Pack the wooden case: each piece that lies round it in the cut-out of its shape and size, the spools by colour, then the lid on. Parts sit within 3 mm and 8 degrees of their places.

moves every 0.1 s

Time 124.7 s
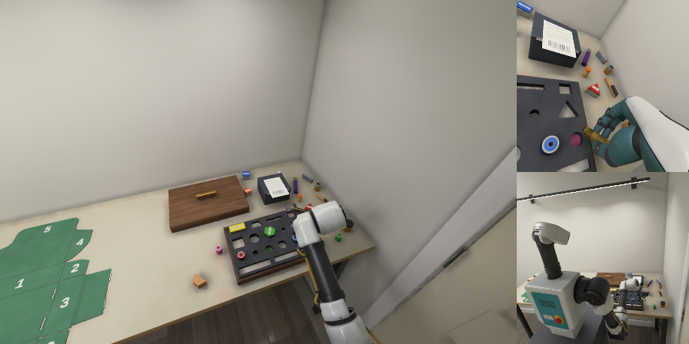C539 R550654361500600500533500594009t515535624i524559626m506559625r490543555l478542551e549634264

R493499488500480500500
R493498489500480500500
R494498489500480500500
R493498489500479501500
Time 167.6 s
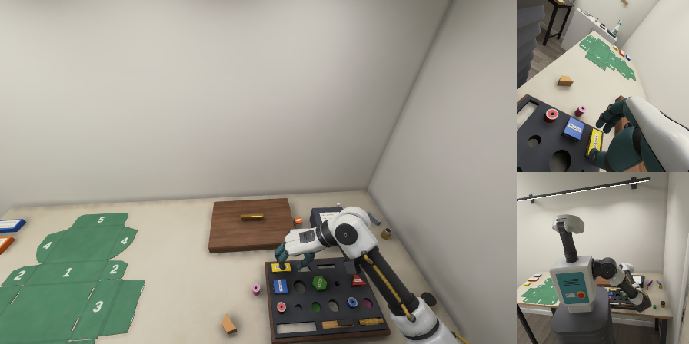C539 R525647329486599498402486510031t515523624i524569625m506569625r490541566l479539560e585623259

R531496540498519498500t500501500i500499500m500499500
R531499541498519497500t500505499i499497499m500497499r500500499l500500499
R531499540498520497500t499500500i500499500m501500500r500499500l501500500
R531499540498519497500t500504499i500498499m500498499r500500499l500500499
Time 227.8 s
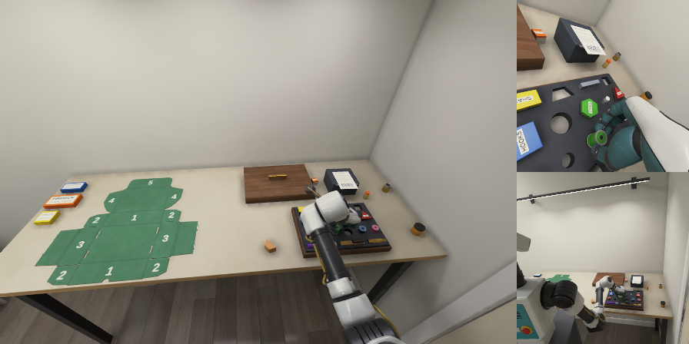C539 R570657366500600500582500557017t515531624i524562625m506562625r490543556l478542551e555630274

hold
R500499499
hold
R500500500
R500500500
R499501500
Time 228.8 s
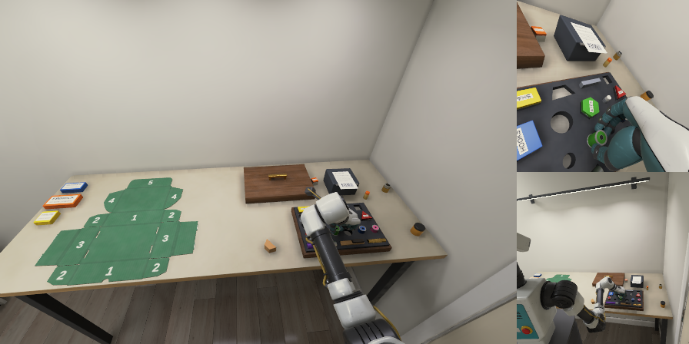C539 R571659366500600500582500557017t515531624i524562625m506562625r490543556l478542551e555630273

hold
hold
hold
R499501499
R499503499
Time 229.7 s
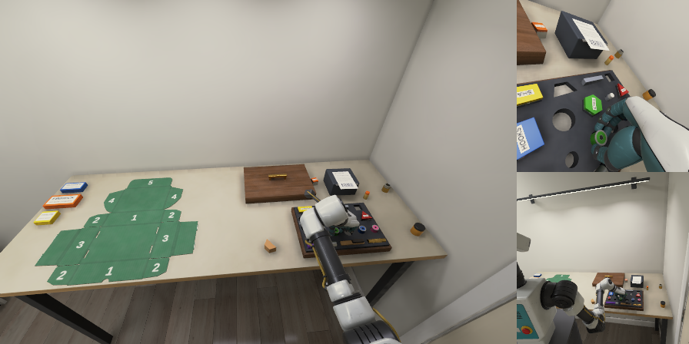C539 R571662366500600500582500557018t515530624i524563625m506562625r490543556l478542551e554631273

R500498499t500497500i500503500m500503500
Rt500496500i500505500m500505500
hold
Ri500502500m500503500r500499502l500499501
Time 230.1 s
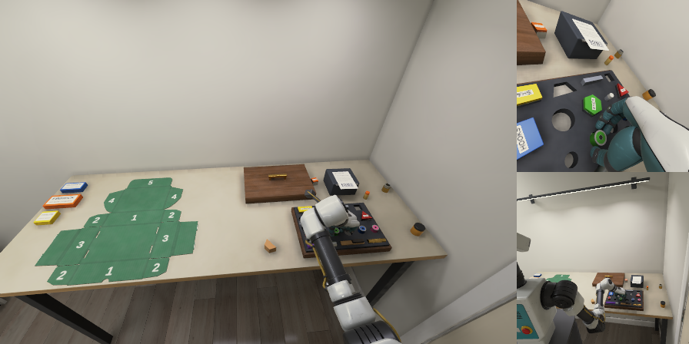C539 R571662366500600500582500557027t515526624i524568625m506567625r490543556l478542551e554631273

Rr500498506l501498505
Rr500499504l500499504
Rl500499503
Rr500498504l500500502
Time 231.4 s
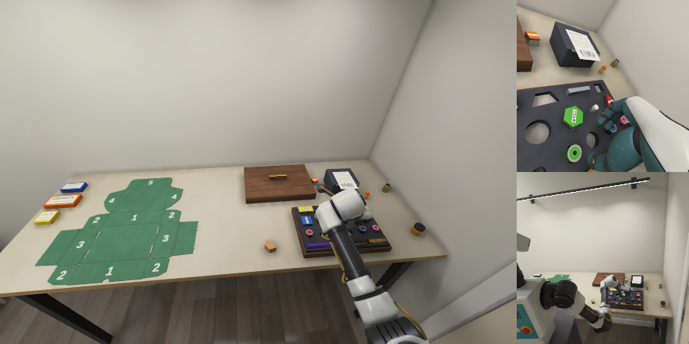C539 R583653367503600499576498565047t515516624i524578625m506577625r490540566l478540559e569627273

R556497503499485497500
R556498503499485497500
R555498503499486497500
R555498504499486497500
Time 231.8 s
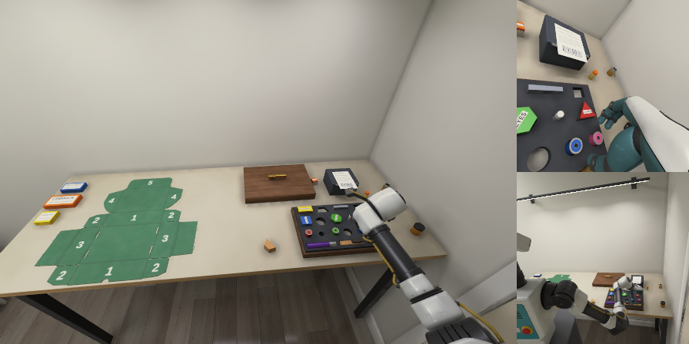C539 R605653369507600498561497579048t515515624i524579625m506578625r490540566l479539560e591615269

R555498504498486496500
R557497504498485496500
R556498504498486497500
R556498504498486497500
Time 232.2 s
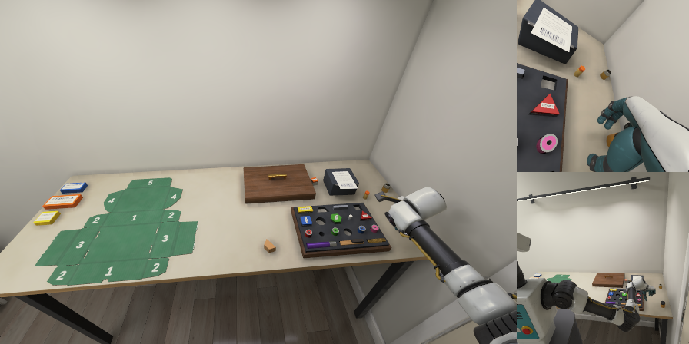C539 R628653370512599496543498590048t515515624i524579625m506578625r490540566l479539560e603602269

R554498504498486497500
R553498504498486497500
R542502503499489497500
R523511501499493498500
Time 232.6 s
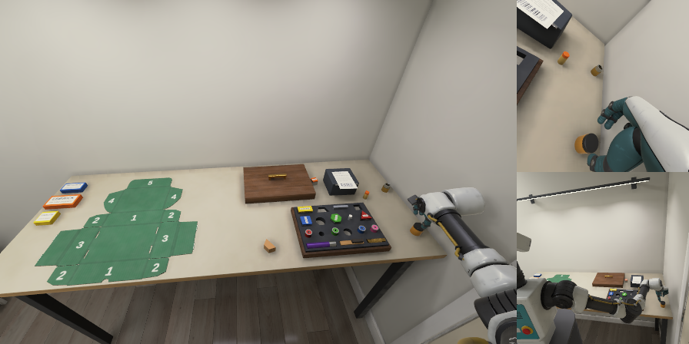C539 R650653372516599496526500596048t515515624i524579625m506578625r490540566l479539560e603597277

R506514499
R499508499
hold
hold
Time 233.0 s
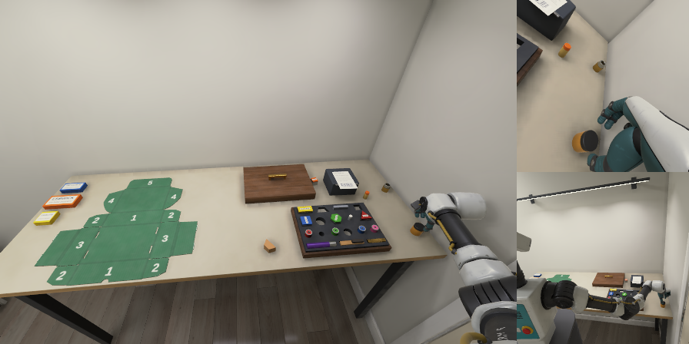C539 R652658372516599496524500597048t515515624i524579625m506578625r490540566l479539560e601598280

hold
hold
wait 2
R497497498
hold
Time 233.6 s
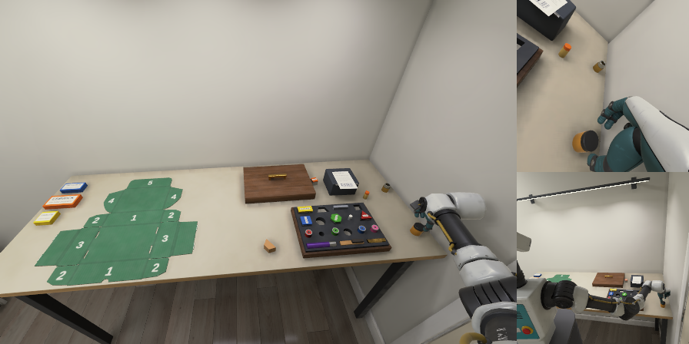C539 R651658372517598496524500597048t515515624i524579625m506578625r490540566l479539560e601598280

hold
R499498498
hold
R499499499
R499505498
R499512498
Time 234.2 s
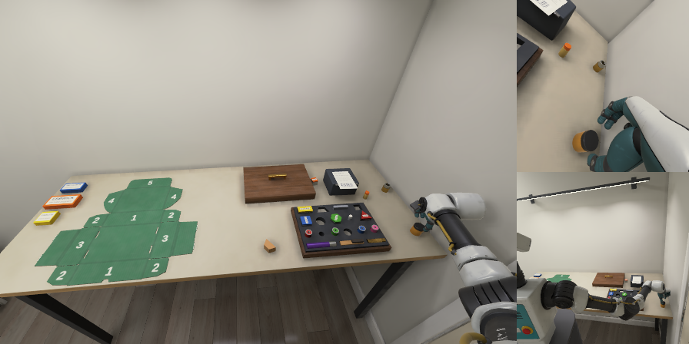C539 R652658372517598496524500597048t515515624i524579625m506578625r490540566l479539560e600598280

R499516499
R498515500
R498508499
hold
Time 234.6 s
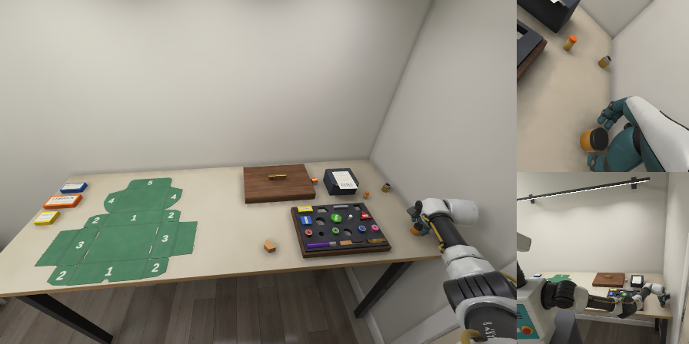C539 R652665372516599495524501597048t515515624i524579625m506578625r490540566l479539560e597600283

hold
Rt500506500i500495500m500495500
hold
Rt500506500m500495500
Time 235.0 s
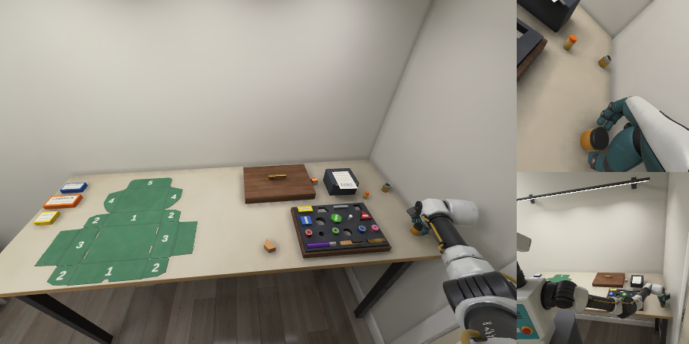C539 R652665372517599496524500597040t515519625i524575625m506574625r490540566l479539560e597600284

Rt500504500i500496500m500495500
Rt500504500i500496500m500495500
Rt500504500i500496500m500495500
Rt500505500i500496500m500495500
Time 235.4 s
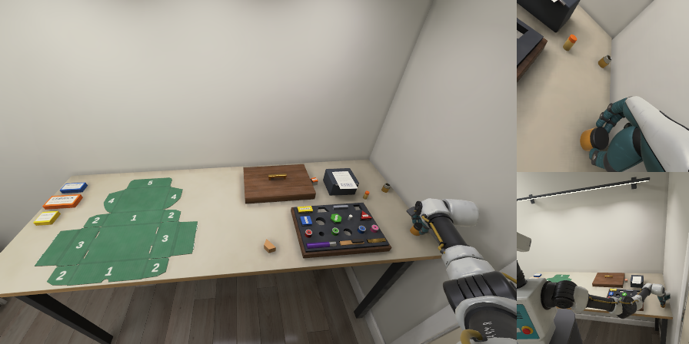C539 R652665372517599496524500597032t515523625i524571625m506569625r490540566l479539560e597600283

Rt500499500i500496500m501500500
Rt500503499i499500500m500499499
Rt501509498i499499500m500496499r500500498l500500499
Rt501514497i499497499m500494498r500500497l500500497
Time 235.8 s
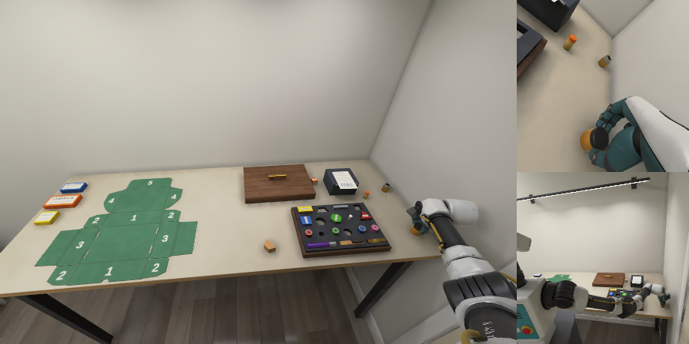C539 R652665372517598496524500597030t515524624i524570625m506568625r490540566l479539559e597600283

Ri500495499l501500497
Rm500493498r500500497
Ri499495499r500500497l501501497
Rt501512497r500500497
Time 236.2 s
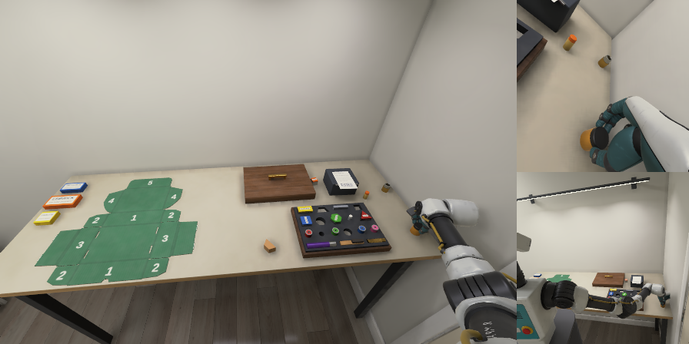C539 R652665372517599496524500597029t515525624i524569625m506568625r490540562l479539556e597600283

hold
Rt501513497i499494499r500500497l500500498
Rl500500498
R498491498r500501497
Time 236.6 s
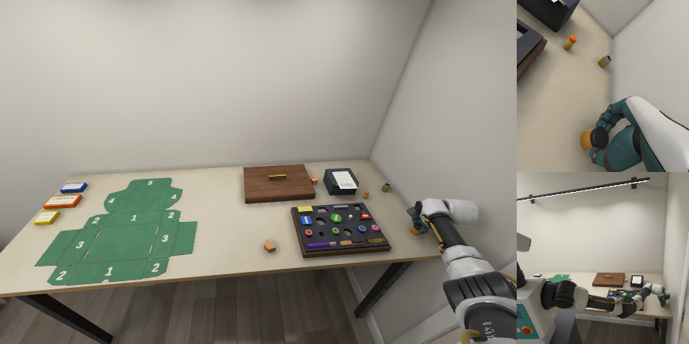C539 R652665372517599496524500597029t515525624i523569625m506568626r491540559l479540553e597600283

R498480498l500501499
R494466499500499499500
R484457499500496500500r499501499l500501499
R469459500500492501500
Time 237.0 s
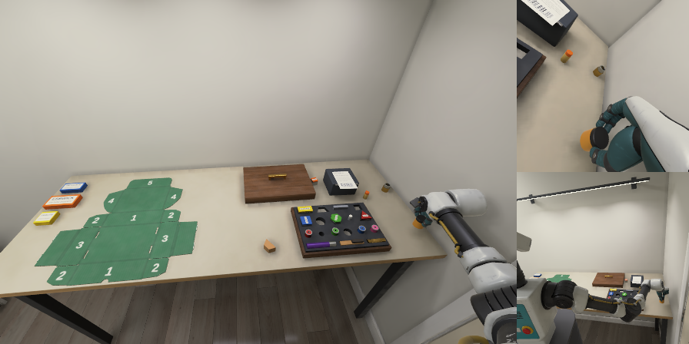C539 R649654372517598496522500598029t515525624i523569625m506568626r490541557l479541552e603597277

R456471501500489501500
R446484502500487501500t500513497r500501499l500501499
R442493503500485501500
R442497503500485501500
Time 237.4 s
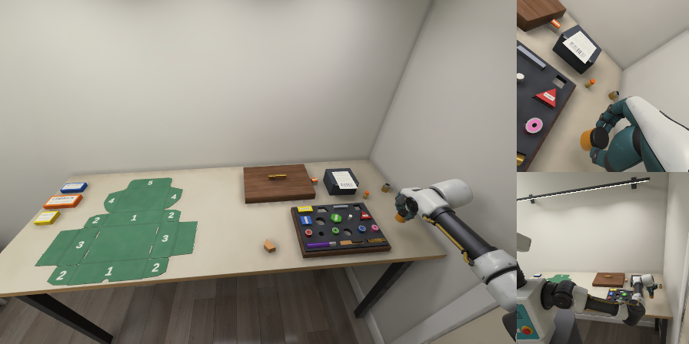C539 R627647374517599500502500600029t515525624i523569625m506568626r490542556l478542551e609593270

R442499504500485501500
R443499503500485501500
R443498503500485501500
R443498503500485500500
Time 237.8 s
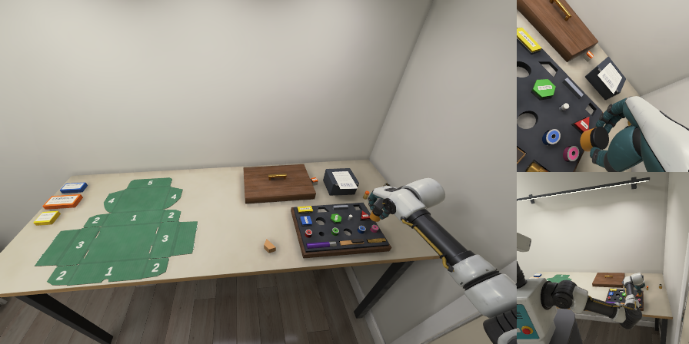C539 R605647375516599503481500598029t515525624i523569625m506568626r490542556l478542550e605599270

R442498504500485500500
R443498504500485500500
R443498504500485500500
R443498503501485500500
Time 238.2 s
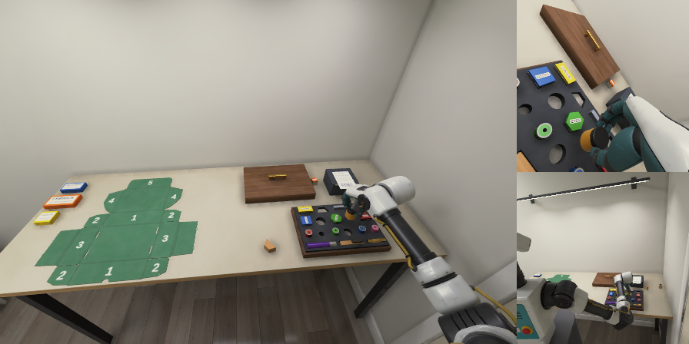C539 R582647377516599506461500592029t515525624i523569625m506568626r490542556l478542550e594610273

R442498503501485500500
R447502503500486500500
R454509503500488500500
R468516501500492500500
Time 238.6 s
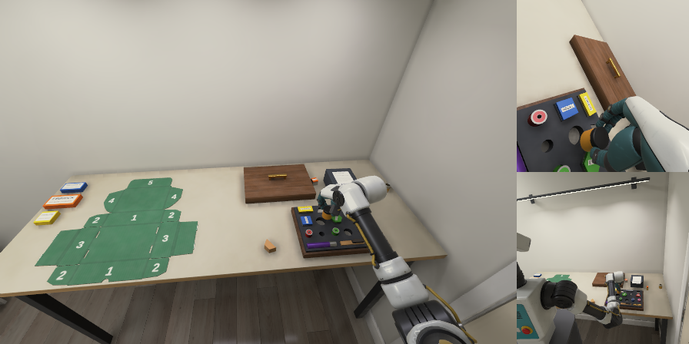C539 R563649379514598510445500584029t515525624i523569625m506568626r490542556l478542550e578620278

R484520500500496500500
R495516499
R500508499t502513497i500494498m499492497r500501500
hold
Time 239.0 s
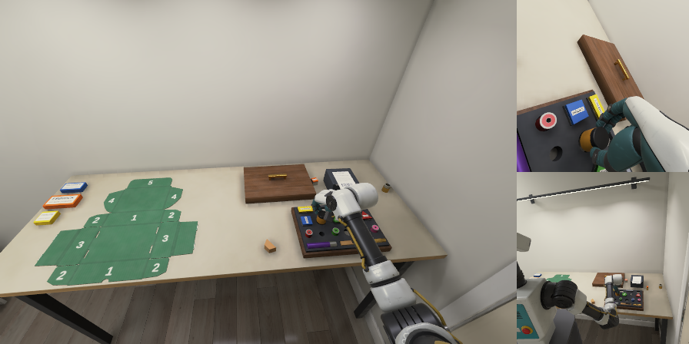C539 R561655379514599510444500583028t515525624i524569625m506568625r490543556l478542550e573622278

hold
hold
R499499499
R500500499
R500501499
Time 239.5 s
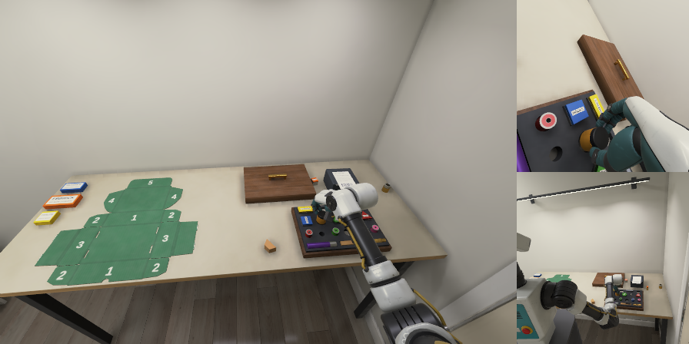C539 R561655379514599510444500583028t516525624i524569625m506568625r490543556l478542550e573622278

R500501499
R500501499
R499501499
R499501499
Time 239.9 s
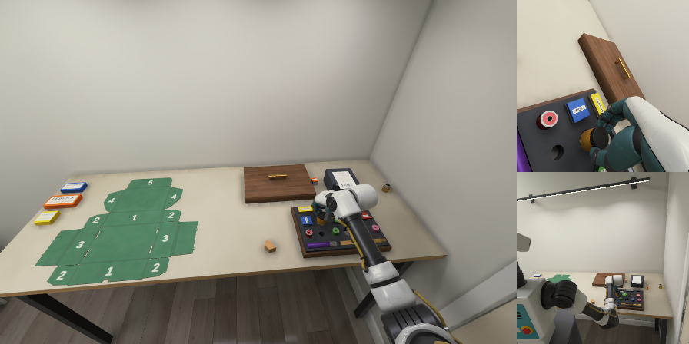C539 R561657379514599510444500583028t516525624i524569625m506568625r490543556l478542550e573623277

R499501499
hold
R499499499
Rt500513497i499495499m500493498
hold
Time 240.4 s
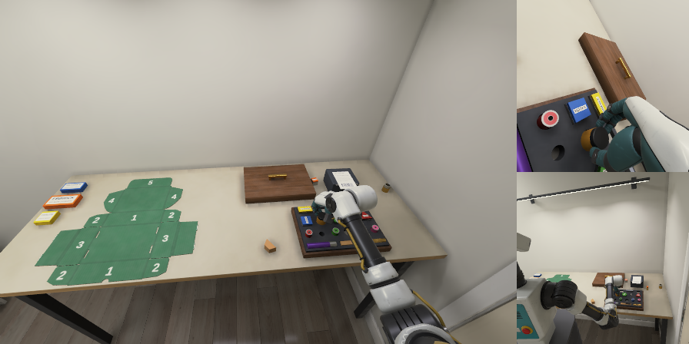C539 R561657379514599510444500583028t516525624i524569625m506568625r490543556l478542550e573623277

hold
hold
hold
R500498499
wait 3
R499502499
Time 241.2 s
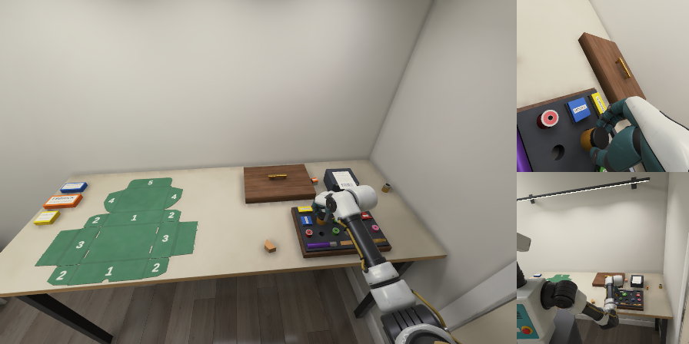C539 R561657379514599510444500583028t515525624i524569625m506568625r490543556l478542550e573623277

R499506499
R499509499
R500508499t500510498i500496499m500495498
R500505499t500503500i500499500m500498500
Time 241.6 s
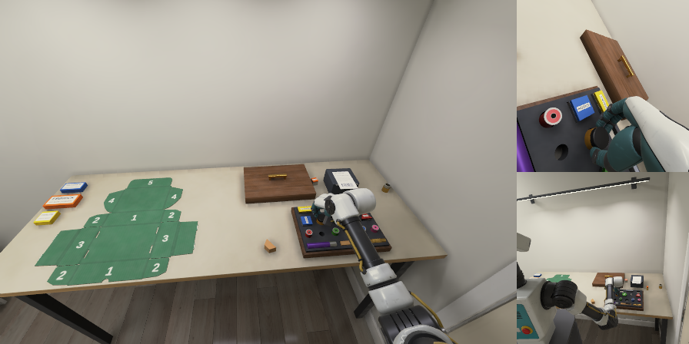C539 R561661379514599510444500583029t515525624i524569625m506568625r490543556l478542550e572623277

Rt500499500i500501500m500501500
Rt500497500i500503500m500503500
Rt500496500i500505500m500505500
R499498499
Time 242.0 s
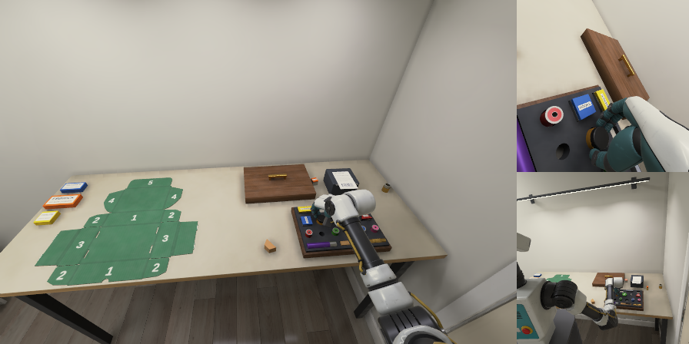C539 R561661379514599510444500583035t515522625i524572625m506571626r490543556l478542550e572623277

Rt500497500i500501500m500503500r500498502l500499502
Rr500499504l500499503
Rr500497504l501498506
Ri500500501r500499505l500499503
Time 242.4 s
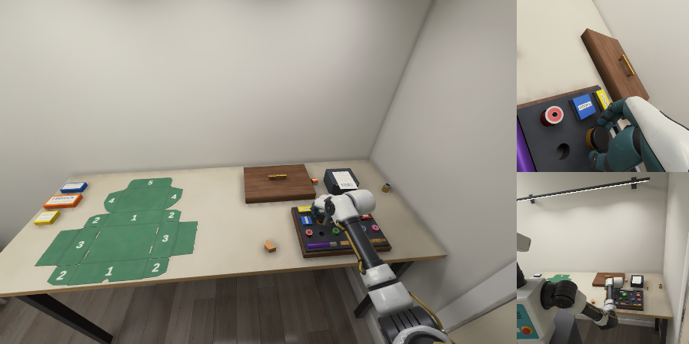C539 R561661379514599510444500583040t515519625i524574625m506574626r490542559l478541553e572623277

Rr500500504
Ri500501500r500500504l500500502
Rr500500502
Rr500500502
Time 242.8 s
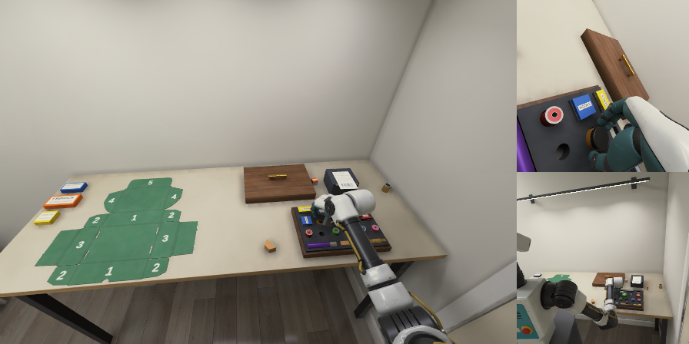C539 R561661379514599510444500583040t515519625i524574625m506574626r490540564l478540557e572623277

R500492499r500500502l500500502
R501481500
R507469503501503498500t501504499i500498500m500498499l501499502
R518462507501506497500t501508499i499496500m500496499r500500498l501499499
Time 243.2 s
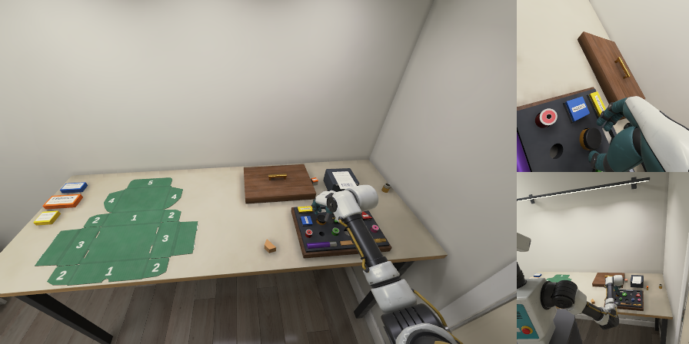C539 R562655380515598510445500583039t515520624i524574625m506574625r490540566l478540559e574622278

R530466512502509495500t500503500i500499500m500498500r499500500l501499500
R541477517502512493500t500506499i500497499m500497499r500500499l500500499
R546490519503515492500t500497500i500501500m501501500r500500501l500500501
R547496520503515493500
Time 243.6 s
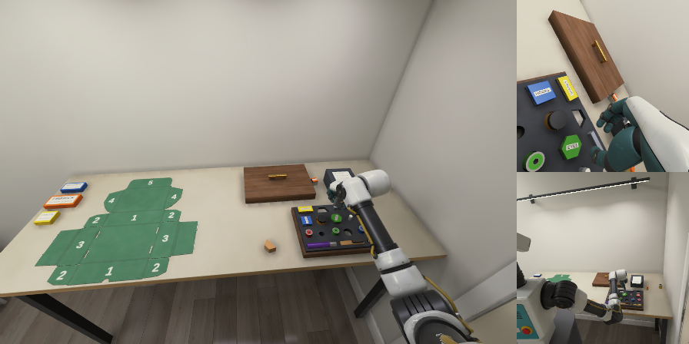C539 R578646386524597509459502591030t515526623i524571625m506571625r490540565l479539559e578617283

R542498517504513493500m500502501
R532499513503510494500
R519499507502507496500t500499501
R508498503
